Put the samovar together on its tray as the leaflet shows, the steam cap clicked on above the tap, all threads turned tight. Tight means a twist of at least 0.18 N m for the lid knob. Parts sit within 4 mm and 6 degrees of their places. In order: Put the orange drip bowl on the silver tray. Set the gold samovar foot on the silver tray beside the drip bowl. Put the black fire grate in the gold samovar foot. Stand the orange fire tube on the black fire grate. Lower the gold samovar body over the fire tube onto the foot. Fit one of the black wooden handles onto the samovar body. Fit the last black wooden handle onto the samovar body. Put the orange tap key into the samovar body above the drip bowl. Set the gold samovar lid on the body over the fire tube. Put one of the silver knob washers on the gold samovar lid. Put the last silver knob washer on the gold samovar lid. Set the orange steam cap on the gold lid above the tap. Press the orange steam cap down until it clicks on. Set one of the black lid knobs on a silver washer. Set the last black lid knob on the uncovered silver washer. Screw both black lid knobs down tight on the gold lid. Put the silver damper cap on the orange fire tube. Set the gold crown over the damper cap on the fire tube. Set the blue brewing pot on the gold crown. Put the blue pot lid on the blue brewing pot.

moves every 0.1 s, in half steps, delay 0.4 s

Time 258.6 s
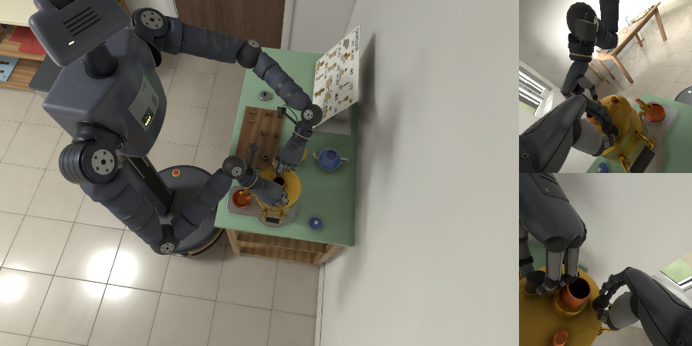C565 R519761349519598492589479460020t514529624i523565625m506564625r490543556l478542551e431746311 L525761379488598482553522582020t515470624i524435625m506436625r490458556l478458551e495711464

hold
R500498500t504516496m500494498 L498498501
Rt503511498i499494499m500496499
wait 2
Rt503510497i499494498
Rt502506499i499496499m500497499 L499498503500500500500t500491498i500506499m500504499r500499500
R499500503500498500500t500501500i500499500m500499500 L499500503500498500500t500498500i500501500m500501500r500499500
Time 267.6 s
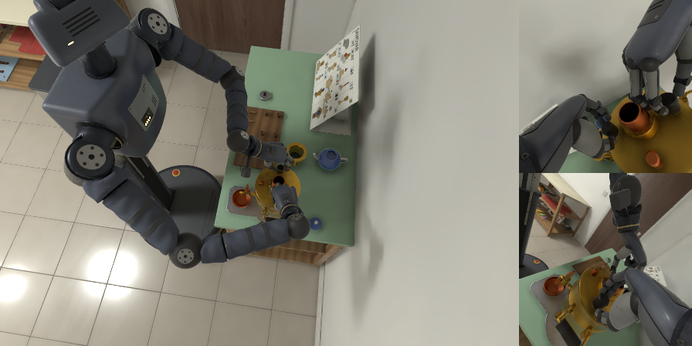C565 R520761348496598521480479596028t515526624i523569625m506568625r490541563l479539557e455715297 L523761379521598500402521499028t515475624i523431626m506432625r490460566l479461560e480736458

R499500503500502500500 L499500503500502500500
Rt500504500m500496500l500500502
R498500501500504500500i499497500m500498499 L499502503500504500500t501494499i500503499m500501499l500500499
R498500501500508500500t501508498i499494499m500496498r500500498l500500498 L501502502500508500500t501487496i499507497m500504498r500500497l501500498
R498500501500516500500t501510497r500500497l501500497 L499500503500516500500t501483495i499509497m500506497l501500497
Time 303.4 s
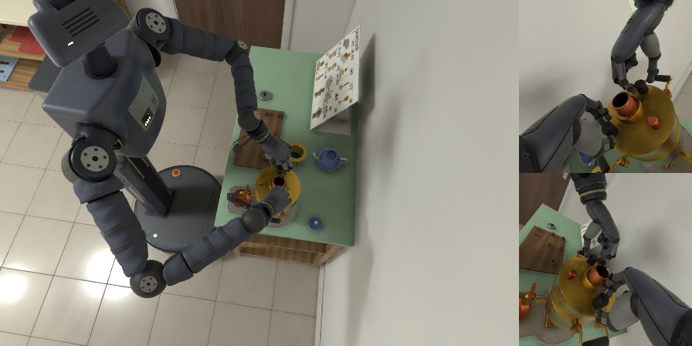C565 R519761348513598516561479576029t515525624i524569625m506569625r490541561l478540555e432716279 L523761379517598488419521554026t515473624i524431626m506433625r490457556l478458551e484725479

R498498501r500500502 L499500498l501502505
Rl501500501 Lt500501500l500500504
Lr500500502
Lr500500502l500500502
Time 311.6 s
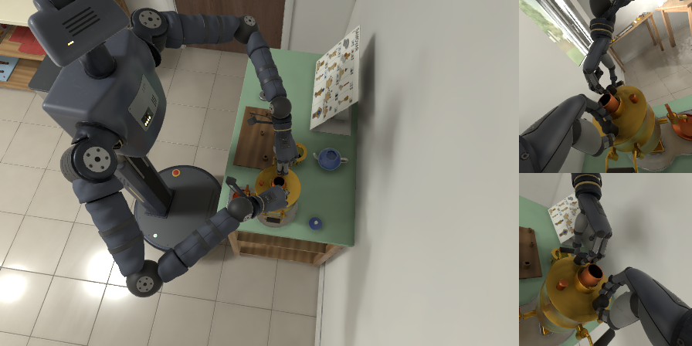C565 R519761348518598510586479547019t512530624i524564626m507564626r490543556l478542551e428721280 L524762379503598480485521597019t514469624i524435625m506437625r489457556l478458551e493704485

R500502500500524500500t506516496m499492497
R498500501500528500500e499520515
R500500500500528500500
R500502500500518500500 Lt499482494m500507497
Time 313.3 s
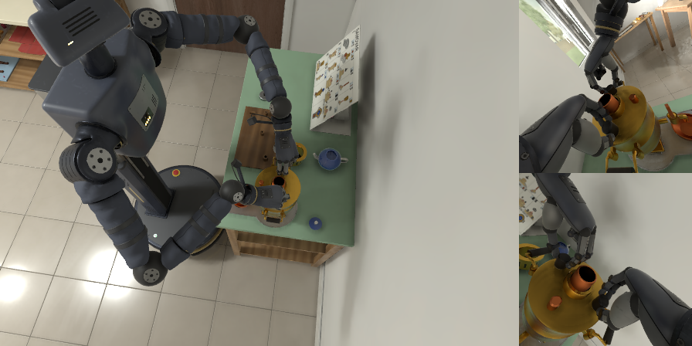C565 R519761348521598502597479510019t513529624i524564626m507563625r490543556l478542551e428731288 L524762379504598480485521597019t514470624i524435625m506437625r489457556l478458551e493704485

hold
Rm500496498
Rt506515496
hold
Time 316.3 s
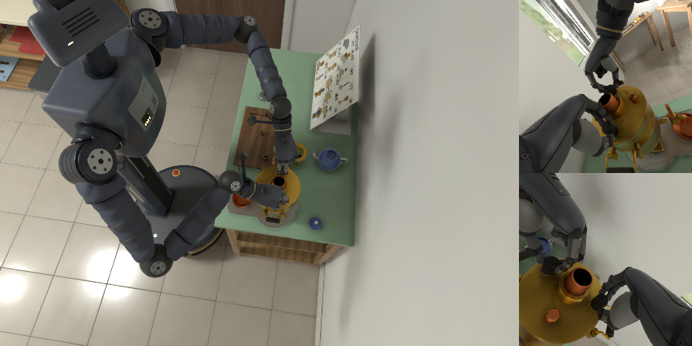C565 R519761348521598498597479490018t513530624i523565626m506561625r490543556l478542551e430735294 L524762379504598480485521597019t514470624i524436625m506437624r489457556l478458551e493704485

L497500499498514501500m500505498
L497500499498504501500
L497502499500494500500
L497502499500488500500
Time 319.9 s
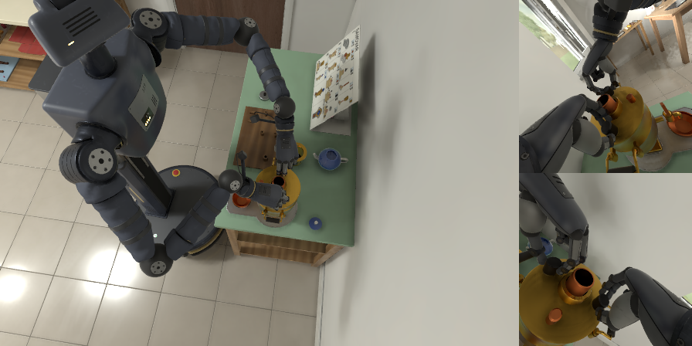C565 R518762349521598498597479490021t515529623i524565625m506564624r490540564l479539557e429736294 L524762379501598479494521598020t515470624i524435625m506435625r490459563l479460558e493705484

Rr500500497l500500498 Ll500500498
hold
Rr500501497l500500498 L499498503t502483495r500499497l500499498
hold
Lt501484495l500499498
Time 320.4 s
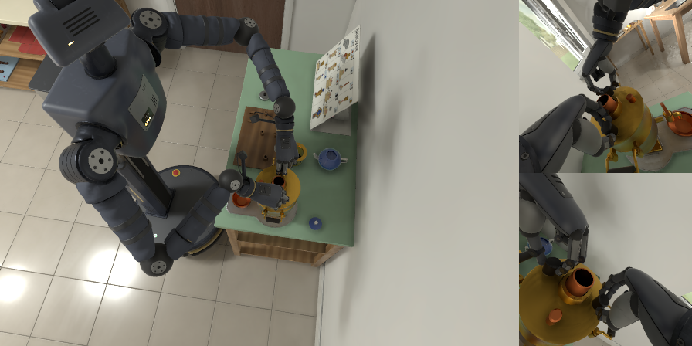C565 R518762349520598498597479490020t515529624i524565625m506564625r490540560l479540554e430736294 L524762379501598479494521598019t515470624i524436625m505436625r490460560l479460555e493705484

R498500501r499501499l500501499 Lm500508497r500499499l500499498
Li498509497
Rt501512497m500495498r499501499 Lt501485495m501507497r500499499
R498504501 L500502500
R498508501t502513497r500501499l500501499 L498506501
R500508500500498500500 L498506501500498500500t501484495m500508497r500499500
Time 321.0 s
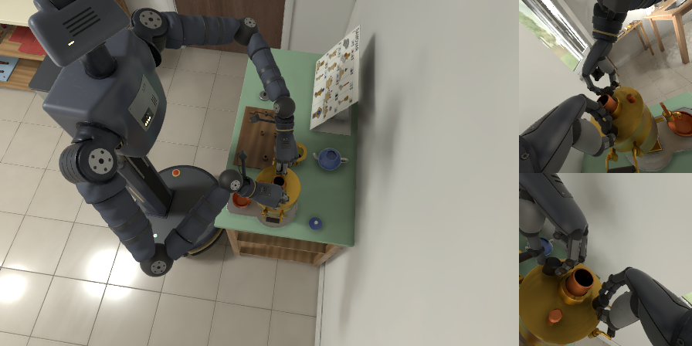C565 R518762349521598498597479490020t515529624i524565625m506564625r490542557l478541551e430736294 L524762379501598479494521598020t515470624i524435625m506436625r490458556l478458551e493705484

R504508499500494500500t502515496i498491498m500493498 L498506501500496500500t501482495i499510497m499509497
R506506498500492500500t502517495i498490497m500493497 L496506501500494500500t502481494i499511497
R506506498501494502500t502519494i498489497m500492497r500501500 L496506501500494500500m499510496
Rt502518494m500493497
R504506499i499490497
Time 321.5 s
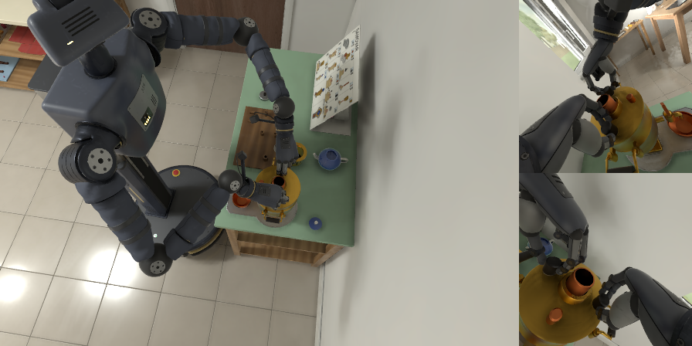C565 R518762349521598498597479492020t515530624i524565625m506564624r490543556l478542551e429736293 L524762379502598479492521597020t515470624i523436625m507436625r490457556l478458551e493705484

R502502499m500494498 L500502500
R502500499 L500498500t502483495i498510497m500509497
R502496499 L500494500
R502492499t502517495 L500492500500502500500
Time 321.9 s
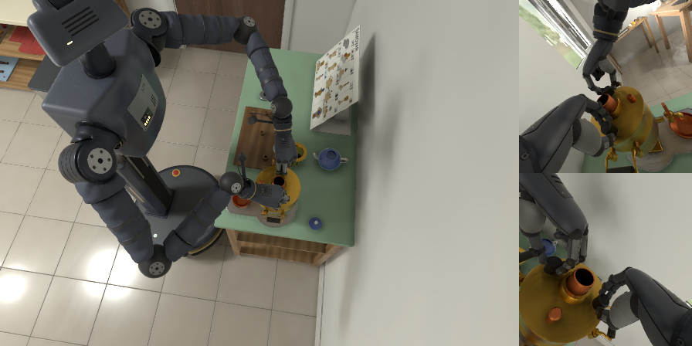C565 R519762348521598499598479494019t515530624i524565625m506563624r490543556l478542551e429735293 L523762379503598479489521597019t515470624i524436625m506436625r490457556l478458551e492705485

R500494500499502498500t501510497i498493498m500496499
R498496501499504498500 L502494499500504500500t502484495i498509497m500508497
R496498501500504500500m499497499 L502496499
R497498499500504500500i499494498 L502498499500504500500m500507497
R498502501 L502502499
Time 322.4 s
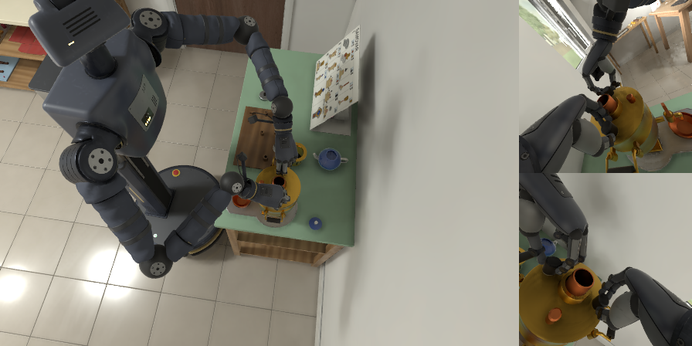C565 R519761348521598499598479494019t515530624i525565625m507563624r490543556l478542550e430735293 L524761379502598479490521597019t515470624i524436625m506436625r490457556l478458551e493704485

R498506501 L500506500
Rt501512497i499492498m500496498
Rt502513497
Rt502514496i498491497m500495498
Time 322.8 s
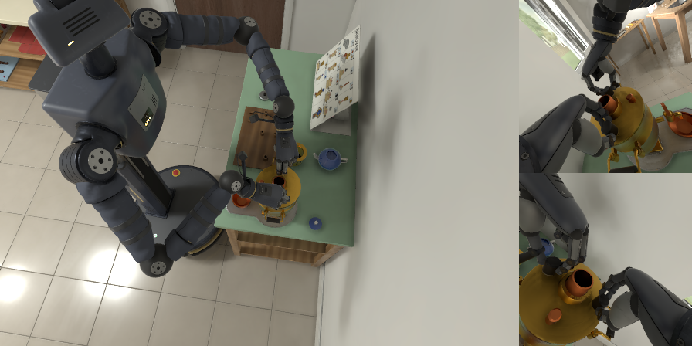C565 R519761348521598498597479491020t515529624i524565625m506563625r490543556l478542550e430735294 L524761379502598480493520598020t515470624i523435625m506436625r490457556l478458551e493705484

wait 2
R500500500t501507498i499495499m500497499 Lt501491498i500505499m500504499
Rt501500500i501500500m500500501 Lt501500500i500501500m500501500
Rt500498500i501502500m500502500 Lt500502500i500498500m500499500
Rt500497500i500503500m500503500 Lt500503500i499497500m500497500
Rm500503499 Li500497500m500497500
Rm500502500 Li500498500
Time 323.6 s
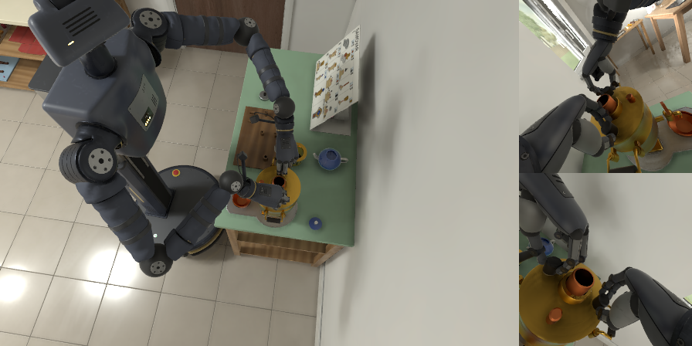C565 R519762348521598498597479491021t515529624i525566625m506564625r490543556l478542550e429736294 L524762379502598480493520598022t516472624i524435625m506435625r490457556l478458551e493705484

Rt500499500i500501500m500502500r500498503l500498503 Lt500501500m500498500r500501502l500501501
Rt500499500r500499503l500499503 Lt500501500r500500504l501503503
Rt500498501m501502501r500498507l501498506 Lt500502500i500499500r500501504l500501504
Ri499500500r500500504l501499503 Lm500499500r500503504l501501503
Rr500499503l501498503 Lr500503504l500499504
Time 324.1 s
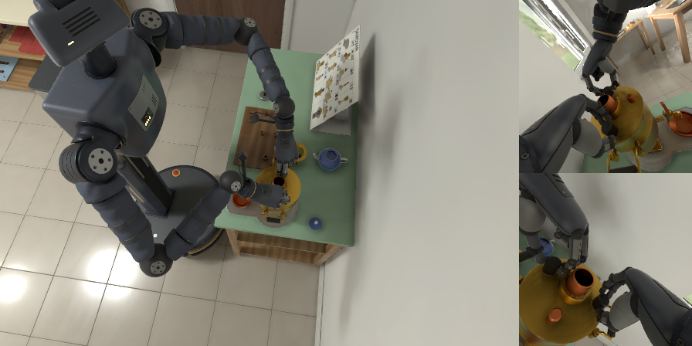C565 R519762348521598498597479491026t515526624i524568625m506567624r490543556l478542551e429736294 L524762379502598480493520598027t516474624i523432625m506432625r490457556l478458551e493705484

Rr500500502l501499503 Lr500502504l501501505
Lr500500502
Rr500500502l500500502 Lr500500502
Rr500500502
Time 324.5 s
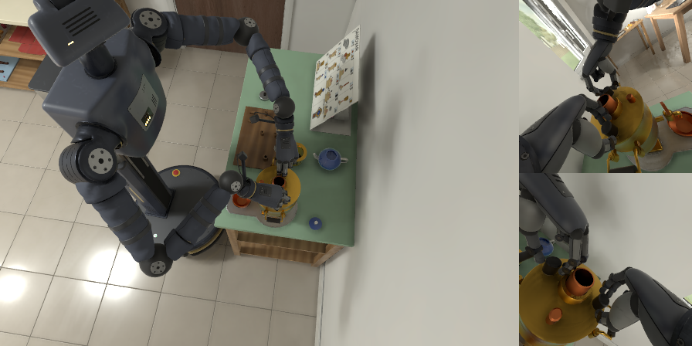C565 R519762348521598498597479491030t514524625i524569625m506569625r490541562l479540556e429736294 L524762379502598480493520598030t515475624i523431625m506431625r490459561l478460555e493705484

R500498500t501498500i500502500m500502500l500500501 Lt500502500i500498500m500498500r500500502
R500496500r500499501 L500496500r500499501
R500488500r500499501 L500488500e503488503
R500478500 L500478500e504482505
R500468500 L500468500e504482505
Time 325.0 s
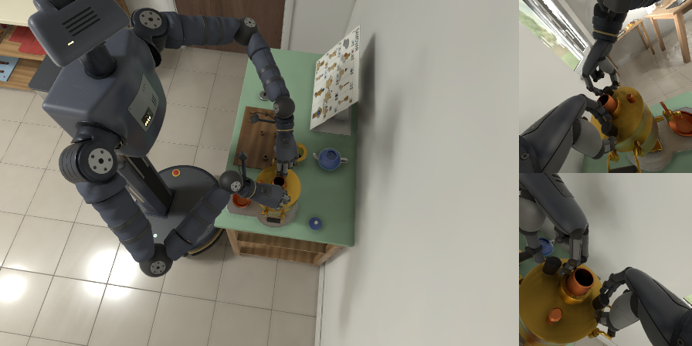C565 R519762348521598498597479491030t514524625i523569625m507569625r490541565l479539559e429736294 L524762379502598480493520598030t515476624i523431625m506431625r490461565l479461559e493705484

R498462501 L500462500e504482505
R498466501 L500464500e504482505
R500472500 L500472500
R500482500 L498484501
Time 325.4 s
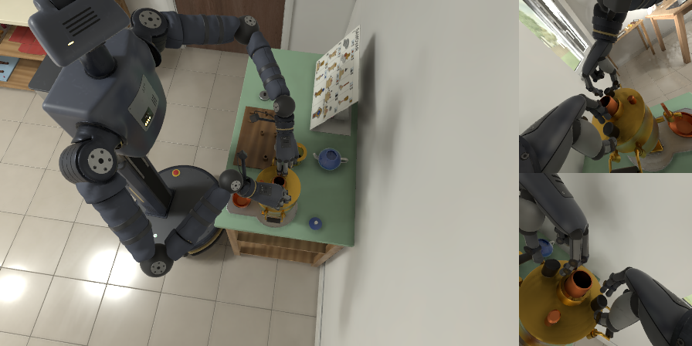C565 R519758348521598498597479491034t515522625i523571625m507571626r490540566l479539559e431734293 L524759379502598480493521598034t515478624i523429625m506429625r490460566l479461559e493702484

L500492500
hold
hold
hold
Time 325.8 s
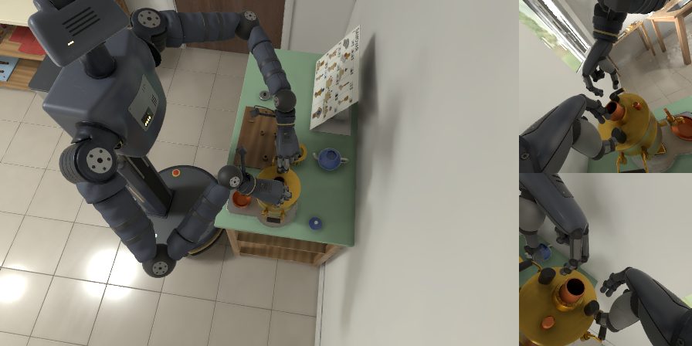C565 R519752348521598498597479491034t515522625i523571625m507571626r490540566l479539559e433733293 L524752379502598480493520598034t515478624i523429625m506429625r490460566l479461559e494700485

hold
hold
L499502498
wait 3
L500488500
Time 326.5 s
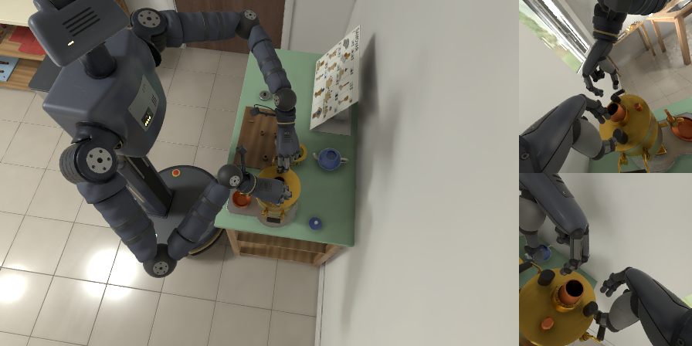C565 R519751349521598498597479491034t515522625i523571625m507571626r490540566l479539559e433733293 L524751379502598480493521598034t515478624i523429625m506429625r490460566l479461559e494699485

L498478501
L498482501
hold
hold
hold
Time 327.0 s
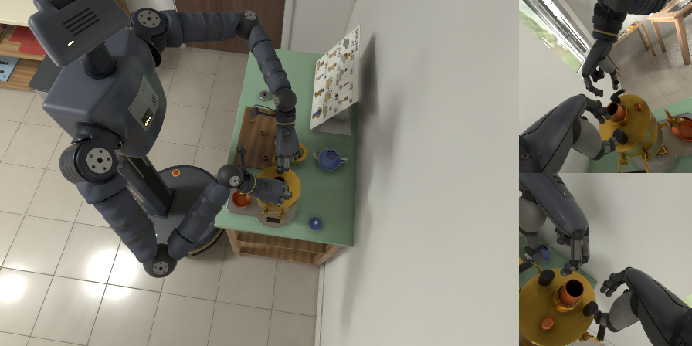C565 R519751349521598498597479491034t515522625i523571625m507571626r490540566l479539559e433733293 L524750379502598480493521598034t515478624i523429625m506429625r490460566l479461559e494698485

Le496510501
Le491532499
R500500500 L500500500e486548496
Le483556493
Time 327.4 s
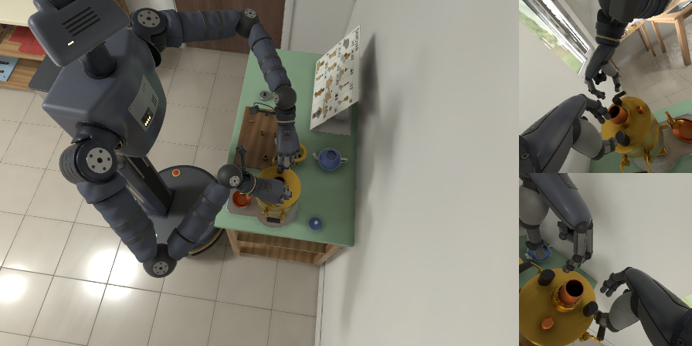C565 R519751349521598498597479491034t515522625i523571625m507571626r490540566l479539559e433733293 L524749379502598480493521598034t515478624i523429625m506429625r490460566l479461559e494698485

Le480558490
Le479556488
Le480552483
Le479552480
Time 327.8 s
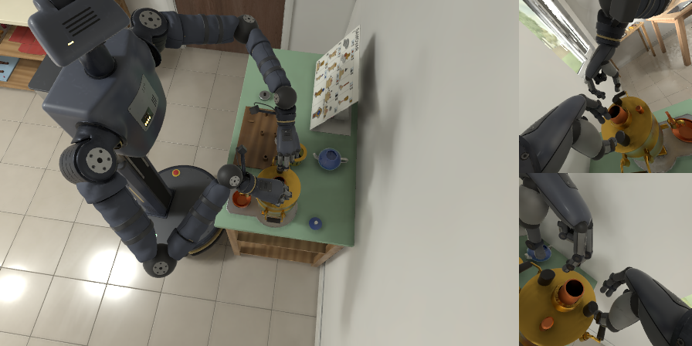C565 R519751348521598498597479491034t515522625i523571625m507571626r490540566l479539559e433733293 L524748379502598480493521598034t515478624i523429625m506429625r490460566l479461559e492707485

Le477552476
Le481540481
hold
hold
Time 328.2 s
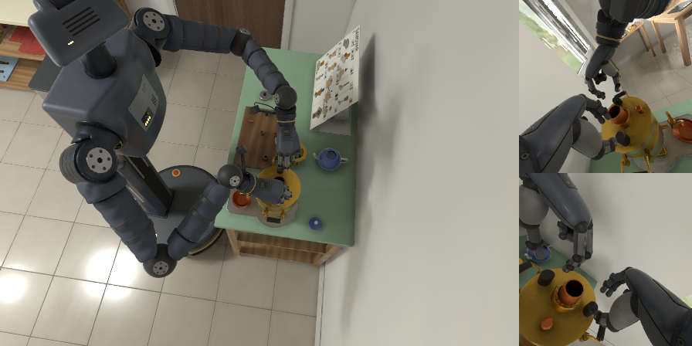C565 R519751348521598498597479491034t515522625i523571625m507571626r490540566l479539559e433733293 L524748379501598479493521598034t515478624i523429625m506429625r490460566l479461559e487719481

hold
R493484473499488504500 L497516537500496500500t500506500i500494500m500494500
R485470442498470507500 L493534574503492501500t500515500i500485500m500485500
R476466413499454509500 L488544599504490501500t500517500i500483500m500483500
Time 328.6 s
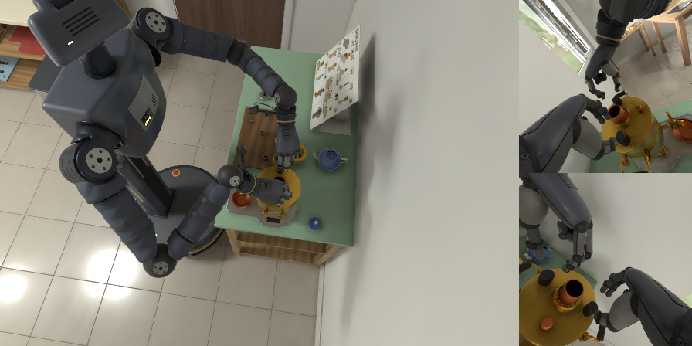C565 R519751348521598498597479491034t515522625i523571625m507571626r490540566l479539559e433733293 L524749379502598479493521598034t515478624i523429625m506429625r490460566l479461559e485724479

R469472392498442513500 L487546609504490501500
R467476380498438513500 L489552613507490502500
R468476378498438513500 L490552613507490502500
R470476377496438512500 L491554614504490501500
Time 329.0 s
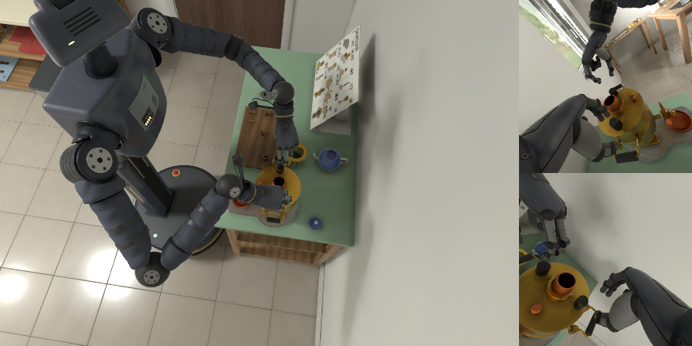C565 R516747338516599501598484511034t515522625i523571625m507571626r490540566l479539559e426724281 L523755392502598481488519597058t515489624i523416626m506416625r490460566l479461559e478725490

R472476383493438511500 L490552617504488501500
R475478403494446508500 L490552617507488502500
R480484425496456506500 L491552614507488502500
R488492458497474505500 L491554614507490502500
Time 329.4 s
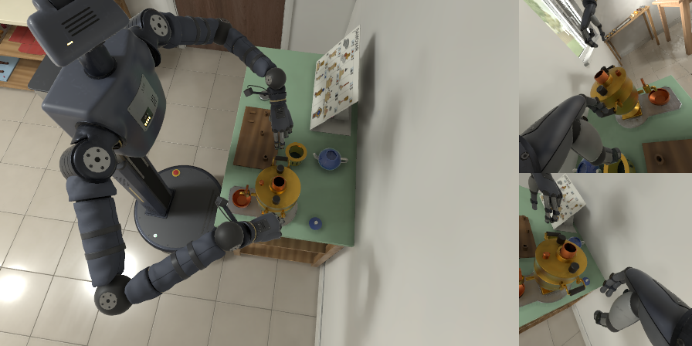C565 R508742312505600503584494554034t515522625i523571625m507571626r490540566l479539559e413705267 L521766417503599485480515597069t515495624i523411625m506411625r490460566l479461559e465722508

L489554615505490503500
L489552615505488503500
L489552615507488502500
L489552615507488502500
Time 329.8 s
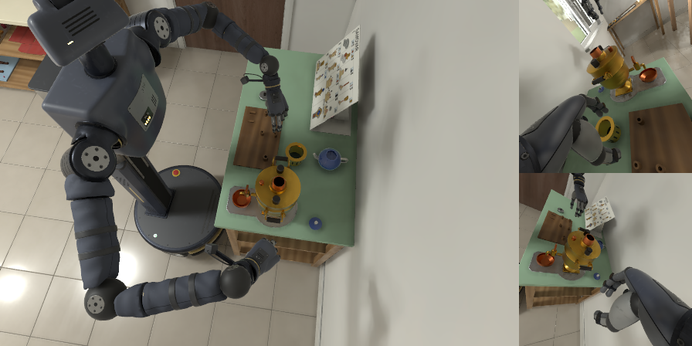C565 R504739296501600501564499577034t515522625i523571625m507571626r490540566l479539559e413702266 L519776439503599489472511595069t515495624i523411625m506411625r490460566l479461559e456717518

L490552613505488503500e476480516
R499502498 L490552613505490503500
L491552614507490502500
L489552615507490502500
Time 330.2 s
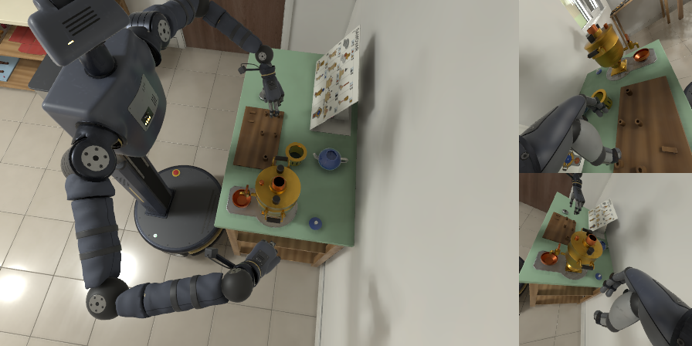C565 R504738295500600500562500578034t515522625i523571625m507571626r490540566l479539559e414702266 L517787465502600494464507593069t515495624i523411625m506411625r490460566l479461559e447711525

L489552609505490503500
L492554578504492501500
L495552544503494501500
L499534517
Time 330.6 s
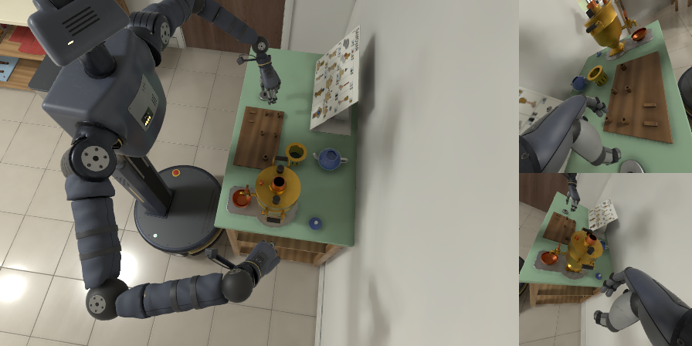C565 R504739295500600500563500578034t515522625i523571625m507571626r490540566l479539559e414702266 L514800493501600498456502590069t515495624i523411625m506411625r490460566l479461559e441710528

L502514506502500499500
hold
hold
hold
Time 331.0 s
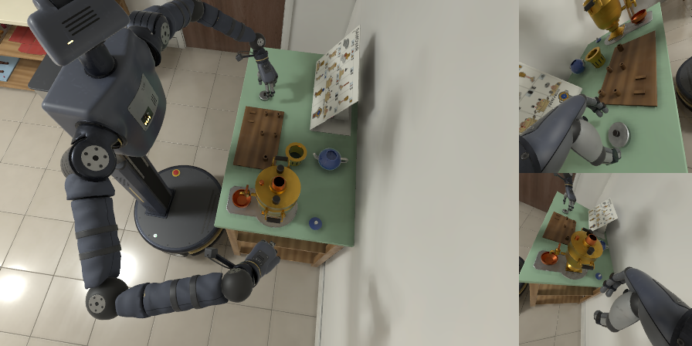C565 R504739295500600500563500578034t515522625i523571625m507571626r490540566l479539559e414702266 L513810505500600499452501587069t515495624i523411625m506411625r490460566l479461559e441717524

hold
hold
L499514498
L499530498
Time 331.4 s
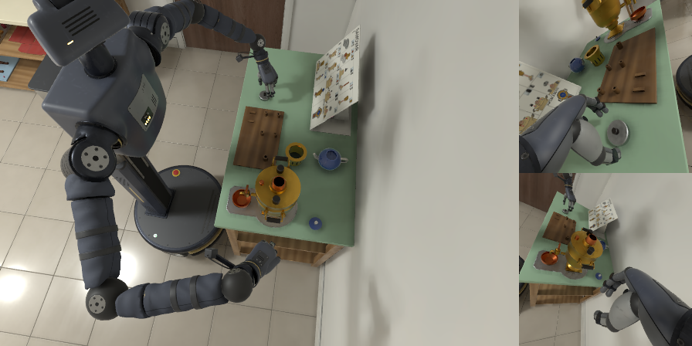C565 R504739295500600500563500578034t515522625i523571625m507571626r490540566l479539559e414702266 L513811505500600500452500588069t515495624i523411625m506411625r490460566l479461559e441717524

L499540498
L500538500
L499530498
L500518500
L500508500
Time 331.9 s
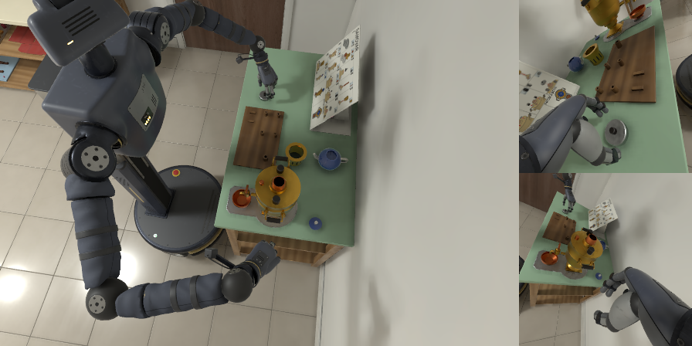C565 R504739295500600500563500578034t515522625i523571625m507571626r490540566l479539559e414702266 L513815505500600500452500588069t515495624i523411625m506411625r490460566l479461559e442721521

hold
hold
Lt500489500i500508500m500508500
Lt500486500i500512500m500512500
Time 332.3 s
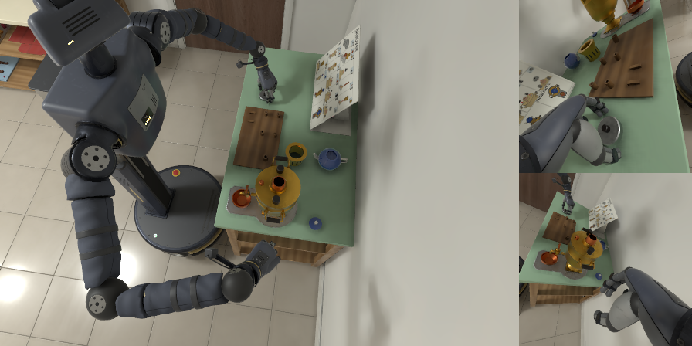C565 R504739295500600500563500578034t515522625i523571625m507571626r490540566l479539559e414702266 L513820505500600500452500588069t515495624i523411625m506411625r490460566l479461559e443725518

Lt500487500i500511500m500512500
Lt500499500i501500500m500501500
Lt500495500i500501500m500501500r500500499l500500499
Lt501489499i500503500m500503499r500500497l500500497
Lt501486498i499506499m500506498l501500497
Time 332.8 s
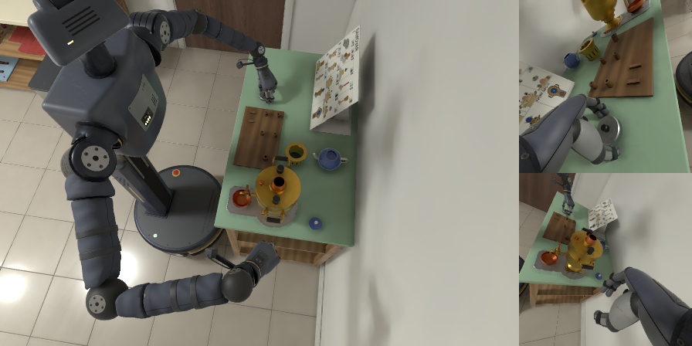C565 R504739295500600500563500578034t515522625i523571625m507571626r490540566l479539559e414702266 L513821505500600500452500588051t515486624i523420626m506419625r490460566l479461559e443725518

Lm500507498r500500497
L503484495t500486498i499509499m500509498r500500497l501499497e502482514
L507454483500498500500
L515428463500496500500r499500497
L526418437500494500500i500507499r499500497l500500498
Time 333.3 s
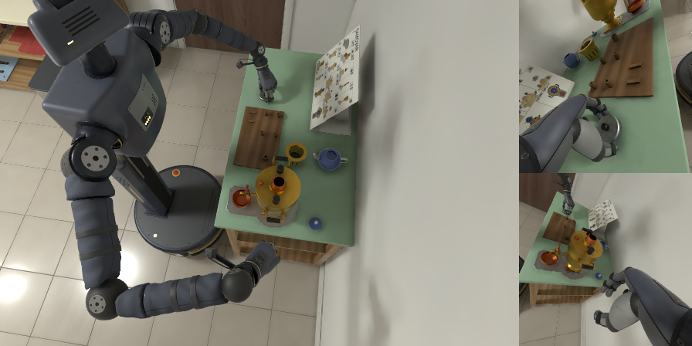C565 R504739295500600500563500578034t515522625i523571625m507571626r490540566l479539559e414702266 L513821505500600500452500588048t515483624i524420625m506420625r491460563l479461557e443725518

L533416420500492500500
L535416415498492501500
L535416415498492501500t501485498m500507499r500499498l500499498
L536416417500492500500
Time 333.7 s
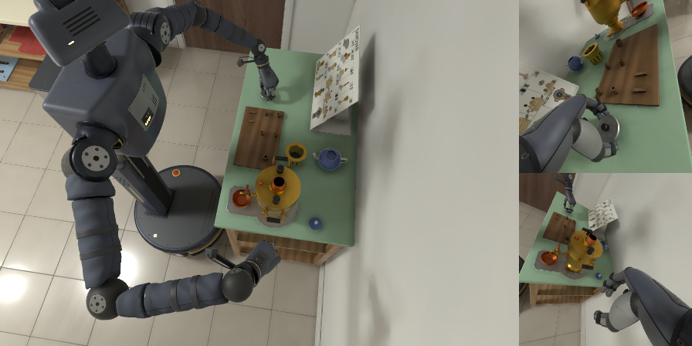C565 R504739295500600500563500578034t515522625i523571625m507571626r490540566l479539559e414702266 L515810499500600500450500587048t515484624i524421625m506421625r490460560l479460554e442715525

L533420414500492500500
L530426406498492501500
L526432399498490501500r500498499l500499499
L523438396498490501500
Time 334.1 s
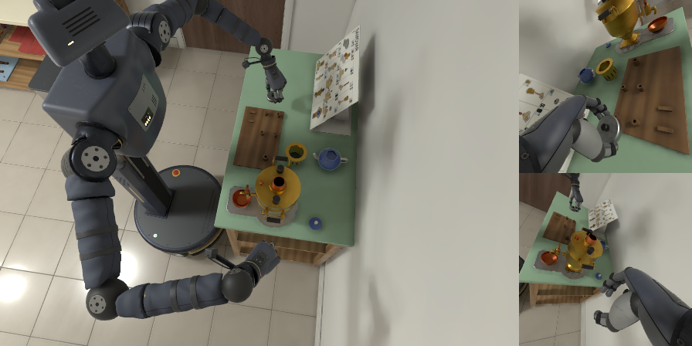C565 R504739295500600500563500578034t515522625i523571625m507571626r490540566l479539559e414702266 L523792481500600500445500584048t515484624i524421625m506421625r490460557l479460552e447707527

L519448391498492501500
L513456386500492500500
L510462383500490500500
L508466382500490500500
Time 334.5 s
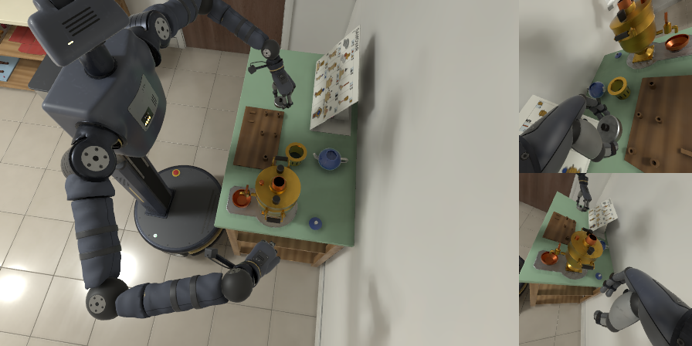C565 R504739295500600500563500578034t515522625i523571625m507571626r490540566l479539559e414702266 L529778463500600500441500581048t515484624i524421625m506421625r490459557l478459551e452708524

L508468382500492500500
L508468382500492500500
L506468382500492500500e558524414
L505468380499492498500
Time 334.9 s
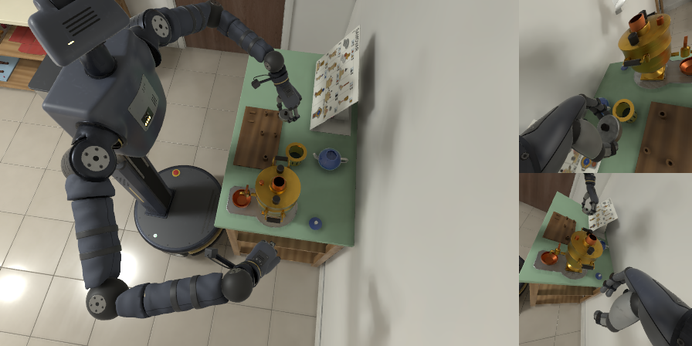C565 R504739295500600500563500578034t515522625i523571625m507571626r490540566l479539559e414702266 L532767435500600500435500576048t515484624i524421625m506421625r490457556l478458550e465718511

L507468380499492498500
L507468380498492501500t502485498i499507500
L506468382500492500500
L501468382499492498500
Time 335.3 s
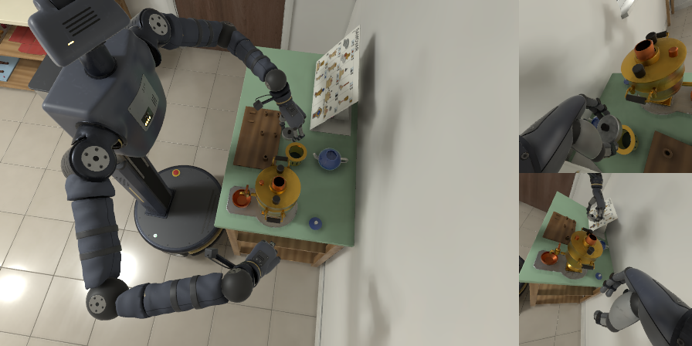C565 R504739295500600500563500578034t515522625i523571625m507571626r490540566l479539559e414702266 L534760409500600500430500572048t515484624i524421625m506421625r490457556l478458550e478724492

L479468391499492498500
L444470407500492500500
L431482432500494500500
L445502459499496498500e494510470
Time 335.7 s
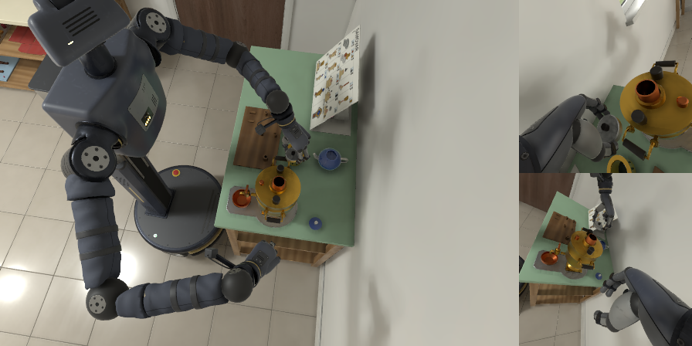C565 R504739295500600500563500578034t515522625i523571625m507571626r490540566l479539559e414702266 L535754387500600500427500568048t515483624i524420626m506420625r490457556l478458550e485726474

L467516481e494508489
L485512494
L496504499
hold
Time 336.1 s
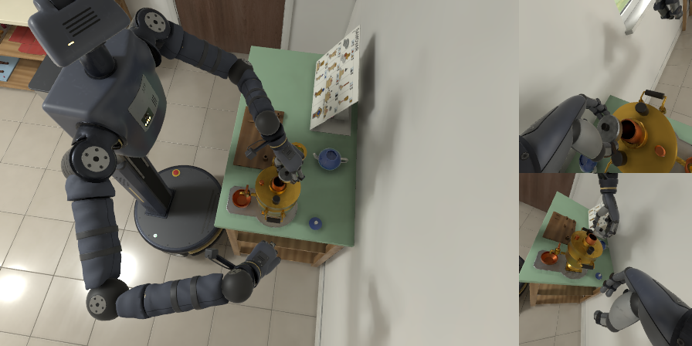C565 R504739295500600500563500578034t515522625i523571625m507571626r490540566l479539559e414702266 L524748365500600500423500563048t516483624i524420626m506420625r490457556l478458550e487726455

L498500501501498502500
hold
hold
hold
